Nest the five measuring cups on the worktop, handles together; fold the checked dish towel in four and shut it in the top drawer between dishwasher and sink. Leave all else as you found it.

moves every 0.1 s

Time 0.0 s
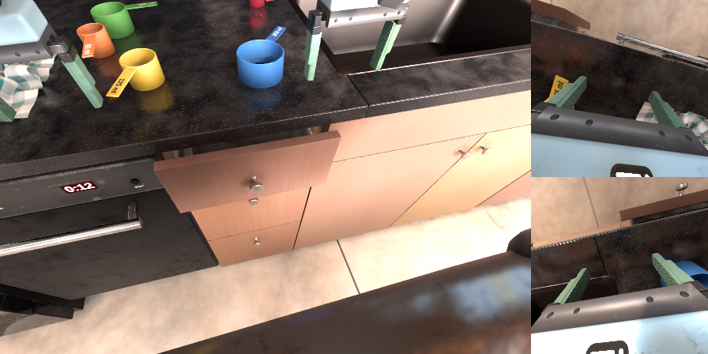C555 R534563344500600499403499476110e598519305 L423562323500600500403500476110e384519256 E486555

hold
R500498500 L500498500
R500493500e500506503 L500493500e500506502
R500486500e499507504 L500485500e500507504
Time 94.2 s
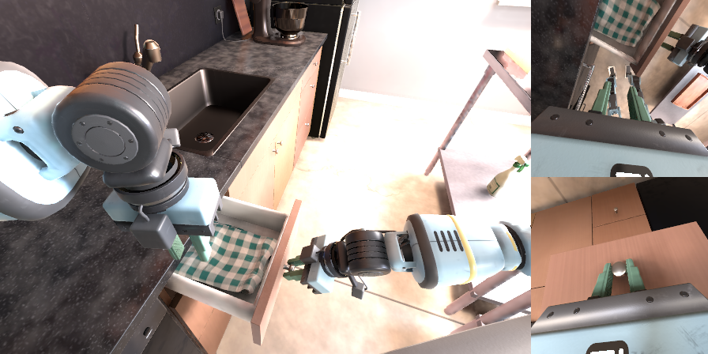C544 R513648319440577523464500407025e617577291 L472582293506600498599494489031e397544280 E488544

R445500518502499506500 L463490476499497502500
R445500518502500506500 L464492480500497502500
R445500517502500506500 L465495482500497502500
R445501517502499506500 L465495482500497503500
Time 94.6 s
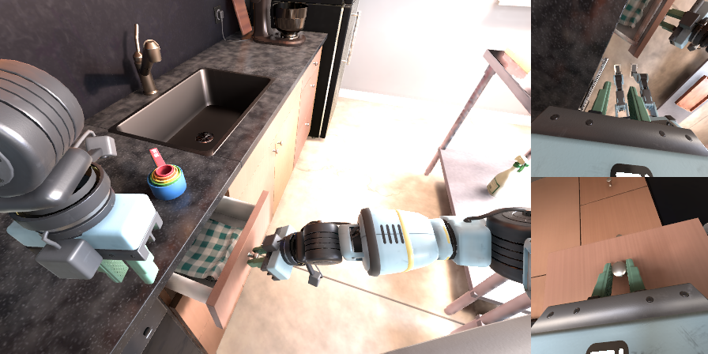C544 R491648328435571525464500407025e600585299 L457579284503600499600497494031e383543270 E488544

R446501517502499506500 L465495483500497503500
R449501516501499505500e456509512 L467495484500497502500
R456501513501499504500e461505509 L472496486500497502500
R465501510501500503500e469504506 L479497489
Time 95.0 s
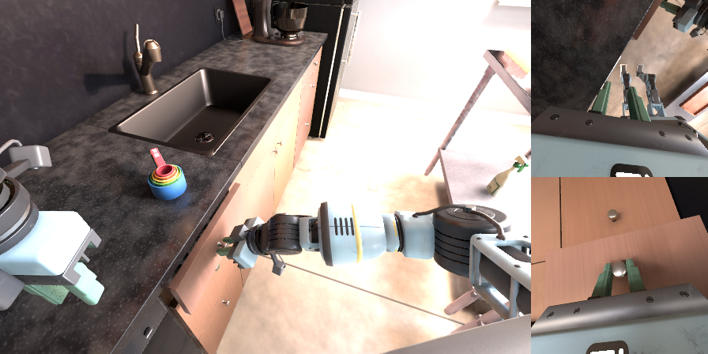C544 R472648335430566527464500407025e583589304 L444577278500600500600500498031e373543258 E488544

R476501506501500502500 L487498494500499501500
R484501503 L494499497
R487501501500499501500 L498499499
R487501501
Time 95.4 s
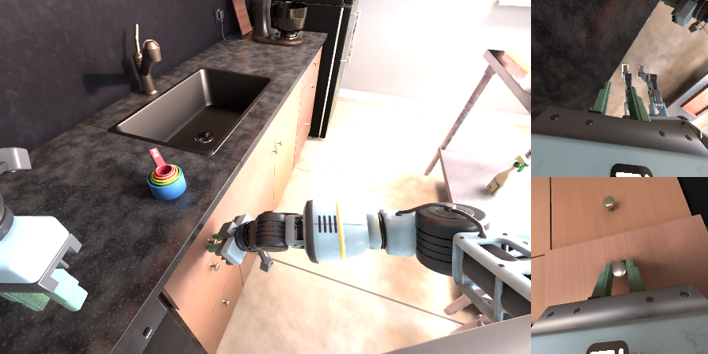C544 R465648338429565527464500407025e576590305 L442576276500600500600500499031e371542255 E488544

R488501501
R489501501
hold
hold
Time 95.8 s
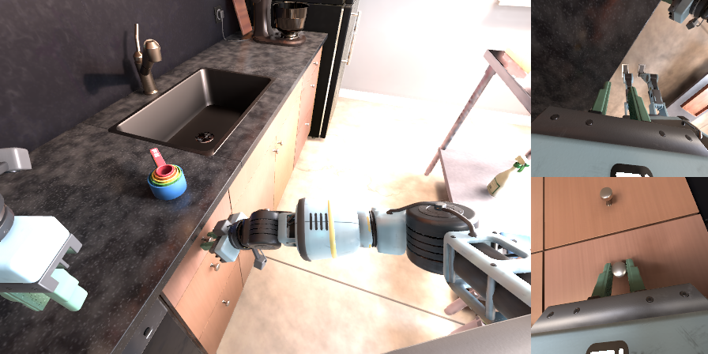C544 R462648339429564527464500407025e572590305 L442577276500600500600500499031e371542255 E488544

hold
hold
R500500500500500500500
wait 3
R500500500500500500521
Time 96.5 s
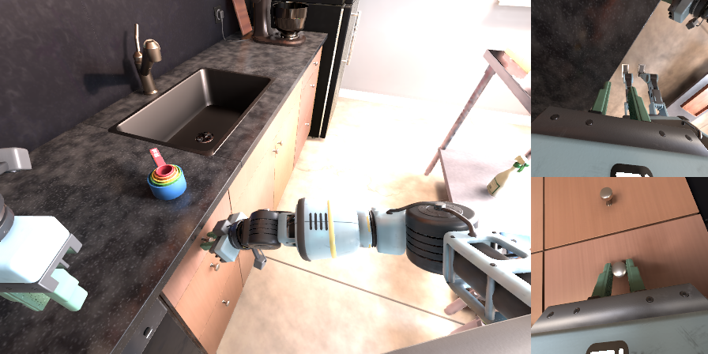C544 R462648339429564527464500407025e572590305 L442577276500600500600500499031e371542255 E488544

hold
hold
R500500500
hold
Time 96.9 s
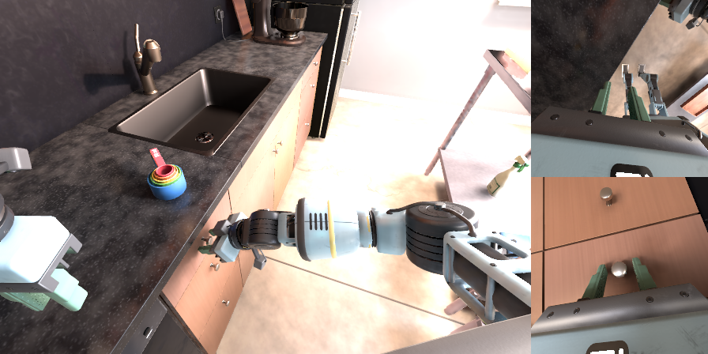C544 R462648339428564527464500407046e572590305 L442577276500600500600500499031e371542255 E488544

R504497497
R510494494
R517489492
R523484491
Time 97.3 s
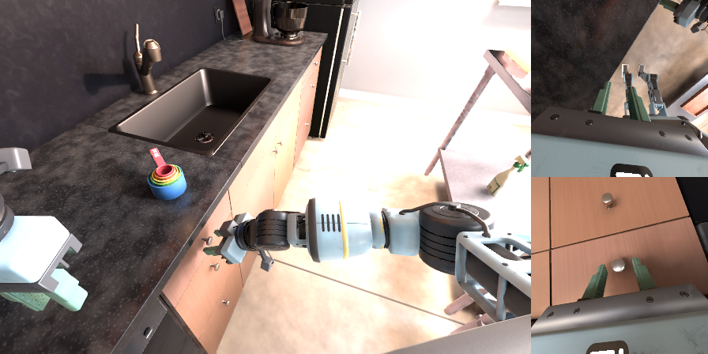C544 R468644336429564527464500407046e577589305 L442577276500600500600500499031e371543255 E488544

R529479489
R533477488
R532478489
R528479490
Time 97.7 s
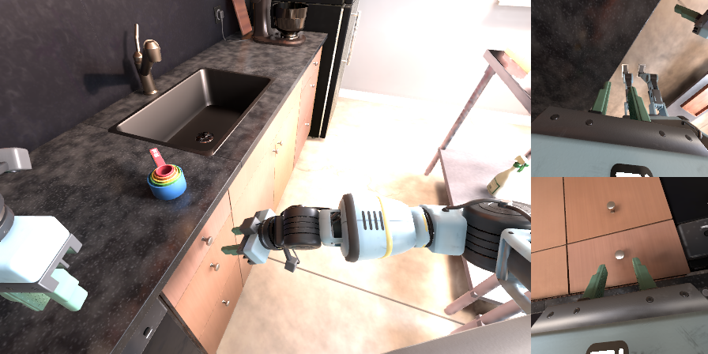C544 R481635331429564528464500407046e592585303 L442577276500600500600500499031e371543255 E488544

R522484492
R515489494
R508495497
R503498499
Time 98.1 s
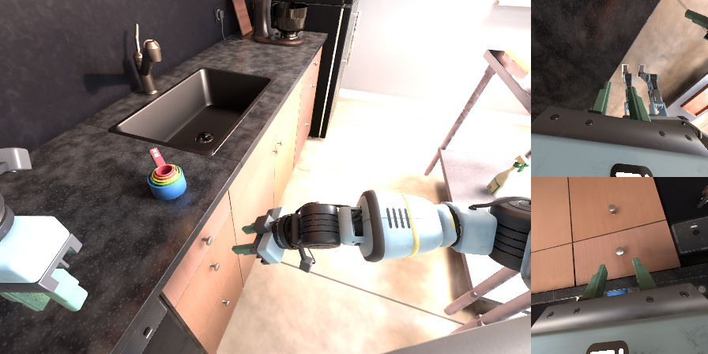C544 R487631329429564527464500407046e600582301 L442577276500600500600500499031e371543255 E488544

hold
hold
hold
hold
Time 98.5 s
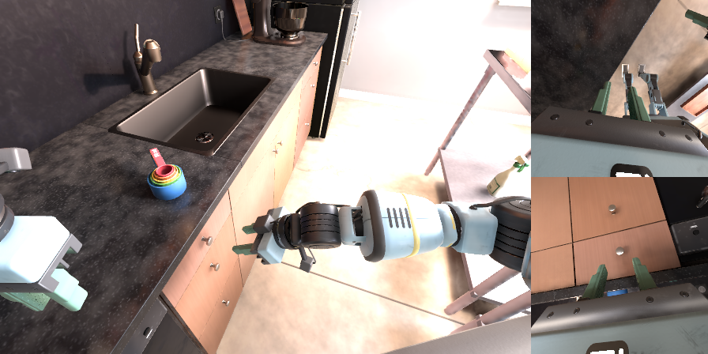C544 R487631329429564527465500407046e600581301 L442577276500600500600500499031e371543255 E488544

hold
hold
hold
hold
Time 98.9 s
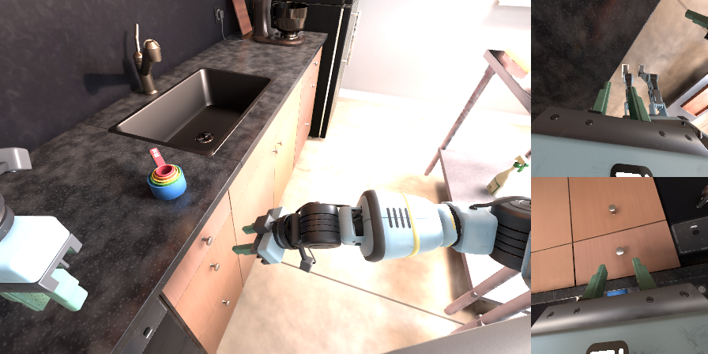C544 R487631329429564527465500407046e600581301 L442577276500600500600500499031e371543255 E488544

done
